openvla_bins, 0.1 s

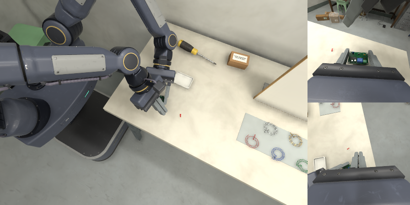R 30 28 576, 48 62 62, -57 76 -31, 2. L 11 -10 660, -15 98 14, -98 -16 9, 59. Camera 649, -2 -38 -92

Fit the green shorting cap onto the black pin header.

121 119 130 128 123 115 0 128 127 124 128 128 128 113
